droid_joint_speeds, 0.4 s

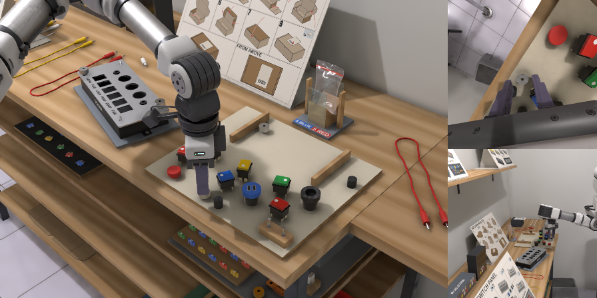R joints -25 106 97 128 81 76 -54, 540 -233 50, 0 1 -100, 73 69 1, 33. Torso joints 633. Base. Camera -36 -823 736, 59 54 -60, 66 -75 -4

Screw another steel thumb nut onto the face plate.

[0.03, -0.05, 0.11, -0.01, 0.11, -0.05, -0.02, 0.70, 0.000, 0.000, 0.000, 0.000]
